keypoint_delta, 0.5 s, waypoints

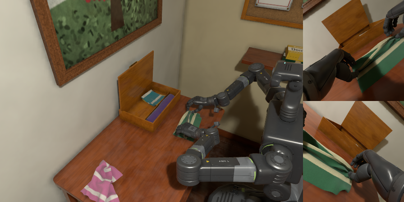R 262 955 1108, -43 89 14, -85 -45 28, 21, tips 15 29 124, 21 65 126, 4 65 126, -12 65 121, -28 67 110. L 191 953 901, -25 89 38, 71 44 -56, 21, tips 15 -29 124, 21 -65 125, 4 -65 125, -13 -65 122, -28 -67 109. Camera 982, 0 62 78, 100 0 0

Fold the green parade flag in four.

R497499501502500499509506497t500503500i500496500m500497500r500497500l500496500 L499499502502499499508505494t500497500i500503500m500503500r500503500l500502500
